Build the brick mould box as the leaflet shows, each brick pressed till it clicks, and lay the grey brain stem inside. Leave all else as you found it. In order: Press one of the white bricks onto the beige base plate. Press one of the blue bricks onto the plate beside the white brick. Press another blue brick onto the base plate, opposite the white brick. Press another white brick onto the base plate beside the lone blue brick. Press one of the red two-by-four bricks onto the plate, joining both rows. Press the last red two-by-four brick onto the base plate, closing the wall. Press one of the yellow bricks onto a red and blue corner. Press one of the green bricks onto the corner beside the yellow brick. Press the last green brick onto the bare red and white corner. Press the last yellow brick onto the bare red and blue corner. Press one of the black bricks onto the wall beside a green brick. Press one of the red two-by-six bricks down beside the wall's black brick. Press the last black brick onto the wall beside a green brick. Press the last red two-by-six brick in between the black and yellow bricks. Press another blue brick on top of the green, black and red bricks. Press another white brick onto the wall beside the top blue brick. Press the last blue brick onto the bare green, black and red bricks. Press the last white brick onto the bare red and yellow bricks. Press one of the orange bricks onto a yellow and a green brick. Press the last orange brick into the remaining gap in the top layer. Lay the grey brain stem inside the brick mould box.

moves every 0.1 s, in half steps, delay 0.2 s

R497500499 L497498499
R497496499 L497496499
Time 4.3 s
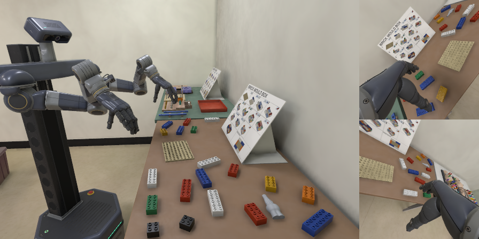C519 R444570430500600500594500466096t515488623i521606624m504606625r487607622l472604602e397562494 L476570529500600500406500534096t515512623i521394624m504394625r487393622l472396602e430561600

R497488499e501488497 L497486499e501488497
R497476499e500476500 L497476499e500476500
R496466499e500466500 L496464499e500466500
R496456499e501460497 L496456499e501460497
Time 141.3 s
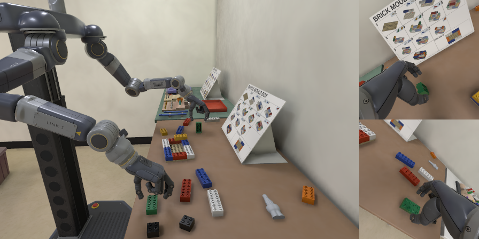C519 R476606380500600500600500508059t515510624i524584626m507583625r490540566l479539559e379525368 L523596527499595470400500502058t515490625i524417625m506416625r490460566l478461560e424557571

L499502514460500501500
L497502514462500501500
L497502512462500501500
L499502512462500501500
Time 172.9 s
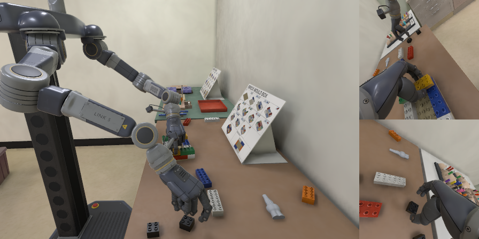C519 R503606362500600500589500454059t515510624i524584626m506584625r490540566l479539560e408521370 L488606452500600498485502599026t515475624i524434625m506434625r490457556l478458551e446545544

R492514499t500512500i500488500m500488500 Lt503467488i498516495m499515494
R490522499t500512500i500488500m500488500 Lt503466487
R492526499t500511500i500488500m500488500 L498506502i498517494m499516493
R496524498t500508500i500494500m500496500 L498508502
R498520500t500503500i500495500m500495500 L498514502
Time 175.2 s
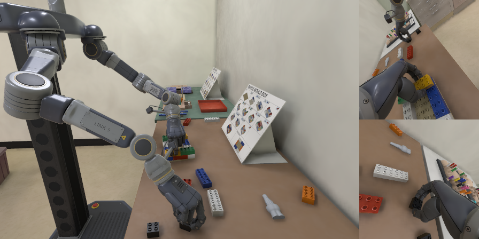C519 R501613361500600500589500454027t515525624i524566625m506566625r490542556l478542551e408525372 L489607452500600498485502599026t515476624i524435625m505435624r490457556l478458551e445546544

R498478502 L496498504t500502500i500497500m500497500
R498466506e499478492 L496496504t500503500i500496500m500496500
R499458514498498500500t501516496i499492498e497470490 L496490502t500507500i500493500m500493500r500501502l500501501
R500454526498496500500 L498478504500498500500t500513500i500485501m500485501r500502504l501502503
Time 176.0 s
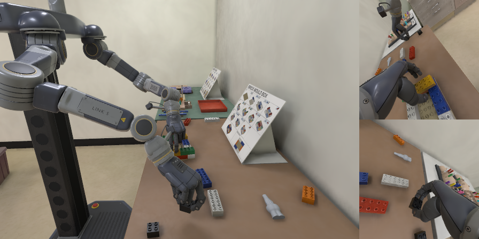C519 R502601369500600500591500459027t515525624i524566625m507567625r490543556l478542551e405518368 L489601455500600498481502598057t515490624i524417626m506418625r490460561l478460556e446545548

R502484582500486500500t502517496i499492498m499493498 L513494603500472500500r500500502e465518577
R502490584500486500500t502518496i499491498 L514498609500470500500r500500502l500500502e457520573
R502496586500486500500m499492497 L516500611500468500500r500500502e453520567
R502498588502484500500e529506512 L516500609502470502500l501500501
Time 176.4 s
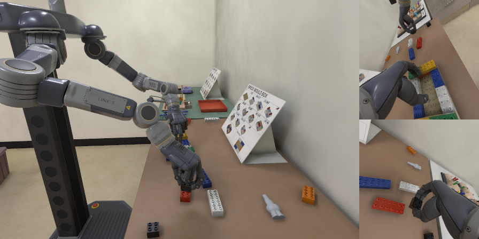C519 R503597388500600499595500469027t515525624i524567626m506567625r490543556l478542551e408518369 L493599480501600498459502591058t515490624i524417625m506417625r490459565l478460558e438549565

R502500590502484500500t502516496m500493497e531506514 L516500609502470502500
R502500590500484500500t502514497i498492498e533510516 L516500611502470500500
R502498590500484500500m500494498e535514520 L516500611500470500500l500501501
R504498590500484500500t501513497i499493498e538510521 L514500611500470502500
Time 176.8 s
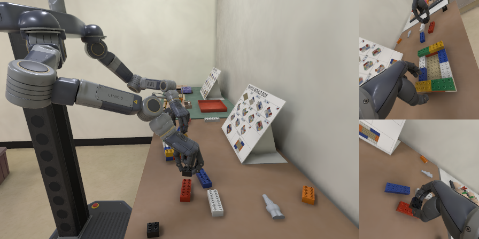C519 R504597405500600500598500479027t515525624i524567626m506567625r490543556l478542551e413519372 L496599500501600499441502581058t515490624i524417625m506417625r490459566l479460559e426553577

R504498590500484500500e540510523 L516498611502468502500
R502500590500484500500m500495498e540510525 L516500609502468500500
R502498588500484500500e542510529 L515500607502470500500
R502498588500484500500e542508531 L515500607502470500500
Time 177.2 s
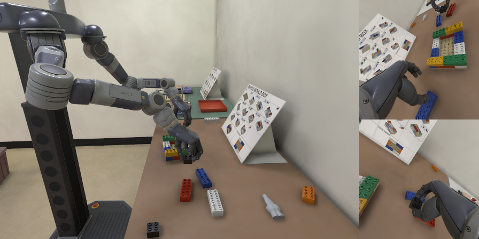C519 R505597427500600500600500493027t515525624i524567625m507567625r490543556l478542551e422522377 L500599528501600499422501562058t515490624i524417625m506417625r490460566l478461560e415555585

R502498588500486500500e543510535 L515500603500472500500
R502498588500486500500e543512539 L513502599500472500500
R502500588502484500500e543508541 L512504593502474500500
R504500584502484498500e543504543 L512508587502476500500
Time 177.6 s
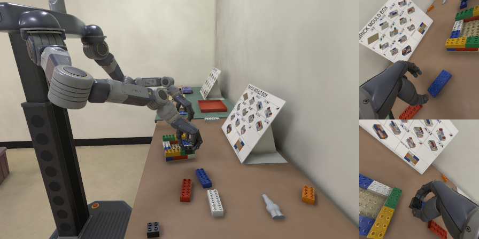C519 R506597444499600500600501503027t515525624i524567625m507567625r490543556l478542551e431524384 L503600548501600499411501546058t515490624i524417625m506417625r490460566l478461560e408555588

R504502580500486498500 L512510581500478500500
R501506568500488500500 L509514570500480502500
R499512546500492500500 L508518556502484500500
R500514526 L505520538502488500500
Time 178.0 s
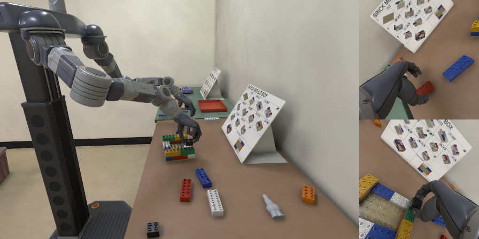C519 R507598461500600500599500514027t515525624i524567625m507567625r490543556l478542551e439525393 L506602566500600499405500530058t515490624i524417625m506417625r490460566l478461560e406554590

R499510510500498500500 L501516518
R498506500 L498510504500498500500
hold
hold
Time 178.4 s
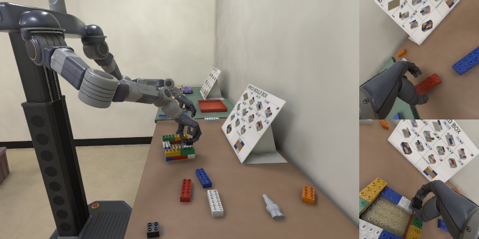C519 R507601465499600500599501516027t515525624i524567625m507567625r490543556l478542551e440527396 L507606571499600500403500525058t515490624i524417625m506417625r490460566l478461560e405555589

hold
R498498500
hold
L500498498
L500496496
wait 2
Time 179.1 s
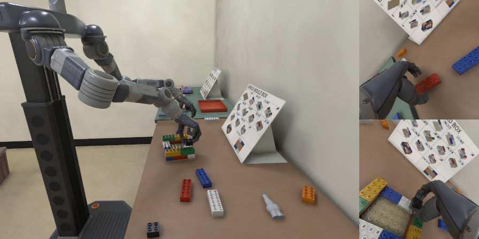C519 R507600465500600500599501516027t515525624i524567625m507567625r490543556l478542551e440527396 L507606571500600500403500525058t515490624i524417625m506417625r490460566l478461560e405555589

hold
R498508496504500498500
R498516494506502498500t502514496m499494498
R498520494e496510500
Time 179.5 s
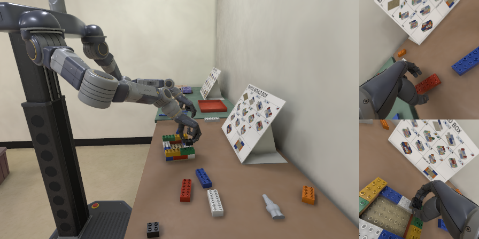C519 R507602465500600501599500516027t515525624i524567625m507567625r490543556l478542551e440528396 L507606571500600500403500525058t515490624i524417625m506417625r490460566l478461560e405555589

R500518496e500506504
R500512496500500498500t502515496i499492498m500493498e500504504
R498508496t502517495i498491497m500492497
R498506496t502518495i498490497
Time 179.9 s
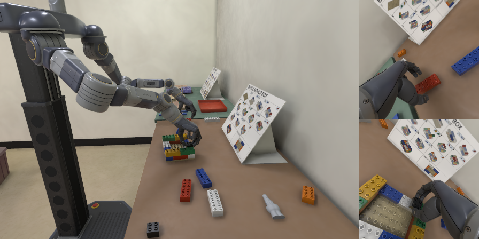C519 R507605464501600502599499515027t515525624i524567625m506567625r490543556l478542551e439530396 L507606571500600500403500525058t515490624i524417625m506417625r490460566l478461560e405555589

R498508498
Rt502519495m499492497
Rt502520495m499491497
Ri499489497
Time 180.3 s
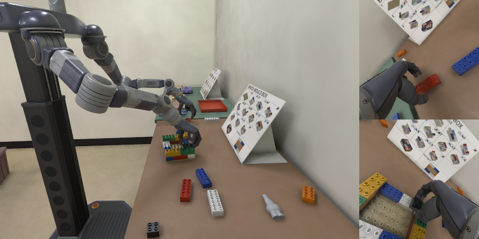C519 R507606464501600502599498515027t515525624i524566625m506567625r490543556l478542551e438530396 L507606571500600500403500525058t515490624i524417625m506417625r490460566l478461560e406555589

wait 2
R498500498
R498496498502498498500
Rt502518495i499490498m500492497
R500498500500498500500
R500500500
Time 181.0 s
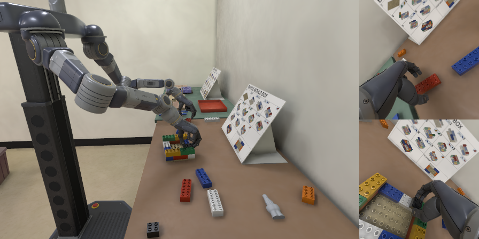C519 R507606464502600503599498516027t515525624i524567625m506567625r490543556l478542551e438530395 L507606571500600500403500525058t515490624i524417625m506417625r490460566l478461560e406555589

R498502500t502517496i499491498
R498504500t501516496m500493498
R498508500t501515496i499492498
Rm500494498
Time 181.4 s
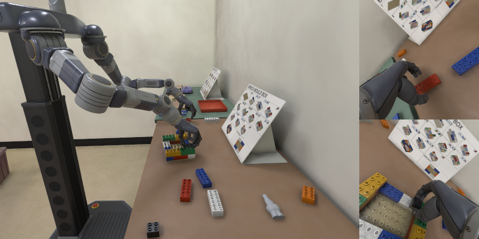C519 R507606464502600503599498517027t515525624i524566626m506567625r490543556l478542551e438530395 L507606571500600500403500525058t515490624i524417625m506417625r490460566l478461560e406555589

Rt501514497
hold
Rt501515497
Rt502520494i498491497m499492497 L498500500t500495500i500504500m500504500
Rt503530489i498485495m499487495r500499501 L500510498t500488500i500512500m500512500
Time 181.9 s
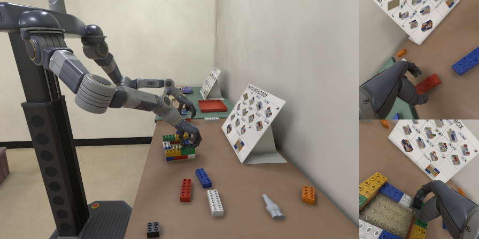C519 R507607464502600503599498517027t515525624i524566626m507566625r490543556l478542551e438531396 L507606571500600500403500525058t515490624i524417625m506417625r490460566l478461560e406555589

Rt504534487i498483494m499485494 L502522496500502500500t500488500i500512500m500512500
Rt504535487i498482494m499484494 L502526496t500489500i500512500m500512500
R498504498t504534487r500501499 L502524498t500491500i500505500m500505500
R498508498 L500520498t500497500i500505500m500505500
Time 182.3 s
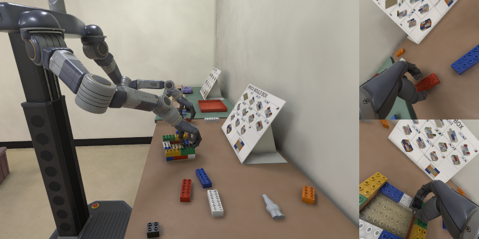C519 R507607464502600503599498517026t515526624i524566625m506566624r490542557l478542551e438531396 L508611570500600500403500526032t515477624i524430625m506431625r490460566l478461560e406556588

R498512498 L500514498t500497500
R498516498 Lt501491498i499505499m500505499r500500499l501500499
R496520498 L498504500t502479494i498509497m500509496r500500497l501500497
R496522498 Lt503475491i498512496m500511495
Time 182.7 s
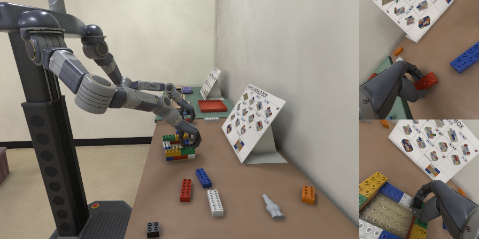C519 R507607464502600503599497517026t515526624i524566625m505566625r490543556l478542551e438531396 L508613570500600500403500526028t515476625i524432626m506433626r490460566l479461560e407556587

R498524498 Lt502479493i499510497m500510496r500500497l501500497
Li499511497m499511496r500500497l501500497
Lt502480494
R496518498 Lr500500497l500500498
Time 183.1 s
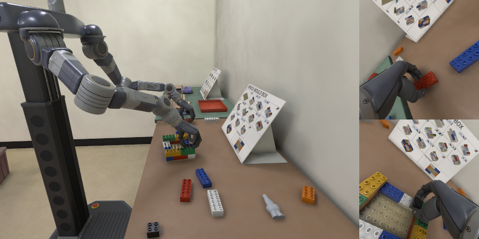C519 R507607464502600503599497517025t515526624i524566625m505566624r490543556l478542551e438531396 L508613570500600500403500526026t515474624i524433625m506433625r490460562l479461556e407556587

R496512498 Lr500500497l500500498
R496508498 Lm500510497l500500498
R496504498
Lt501480495i499510498r500499498l500499499
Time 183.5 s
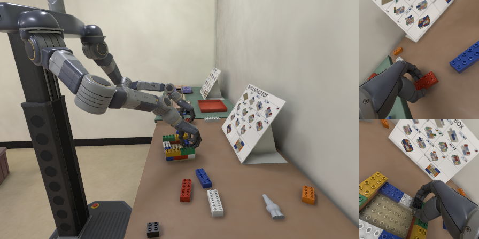C519 R507607464502600503599498517026t515526624i524566625m505566625r490543556l478542551e438531396 L508613570500600500403500526026t515475624i524433625m506433625r490460559l479461553e407556587

hold
hold
R496502498t502518495i499491497m500492497 L498498500t501481495i499509498m500509497r499499499l500499499
R496498498t500499500i500499500m500499500 L498492498t501483495i499508498m500508497
Rt500498500i500501500m500501500 L498484498t501484496r499499499l500499499
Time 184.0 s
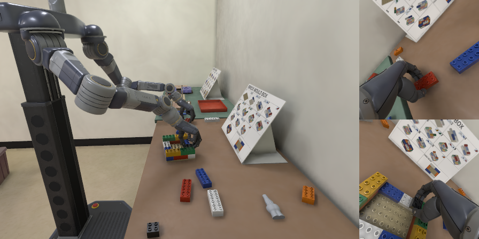C519 R507607464502600503599498517026t515526624i524566625m505566625r490543556l478542551e438531396 L508613570500600500403500526026t515475624i524433625m506433625r490459557l479460552e406556587

R498496500t500497500i500502500m500502500 L498474496t501485496i499507498m499507497r500498499l500499499
R498490500t500497500i500504500m500504500 L497464492e503490512
R496482498t500493500i500508500m500508500r500499502l500499501 L497456482500498500500t501486497m499507498
R495470486t500487500i500515500m500515500r500496504l501497503e501480486 L498456470502496500500t501485496
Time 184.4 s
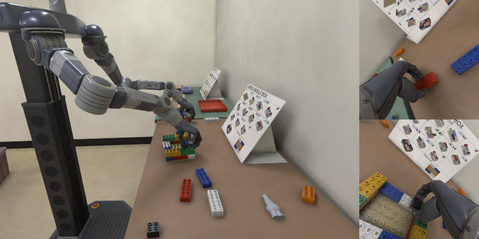C519 R507606464502600503599498517034t515521624i524570625m506570625r490543556l478542551e438531395 L508607569500600500403500525027t515475624i524433625m506433625r490457556l478458551e406555589

R492464472t500489500i500512500r500499505l501498505e494472474 L497462458502494500500t501484496i499508498m500508498
R484472445500502500500m501508500r500499503l500499503e475474458 L496468444502492500500
R476484419t500498500r500501505l500500502e456476445 L495474434500492502500
R473492402l500500502e444478440 L497482428502492502500
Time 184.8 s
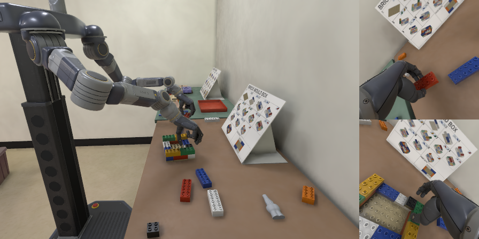C519 R506600458502600502599498516058t515510624i524583626m506583625r490541561l479539555e435526389 L508600561500600501402499521027t515475624i524433625m506433626r490457556l478458551e408555588

R471498394e440470440 L497488422502490502500t501485496i499507498m500507497
R468500392498502502500r500500502 L496494418502490502500
R468500392l500500502 L496496418502488500500
R471500394r500499501e445458460 L496498416502488500500
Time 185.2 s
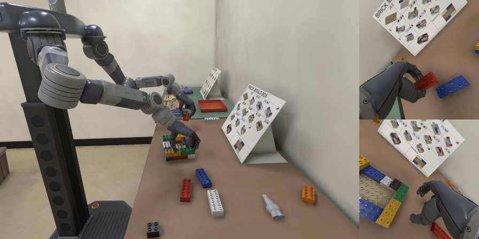C519 R499599435502600502599498515059t515510624i524583626m506584625r490541564l478539557e422520376 L507597544498600502401498514027t515475624i524433625m507433625r490457556l478458551e413557583

R471498394r500499501e451448465 L496500416500488502500
R470498392498502500500l501500501e460442473 L496500416500488502500
R471500394 L496498418502490502500
R471500402 L497498422502490500500t502484496m499508497e545488461
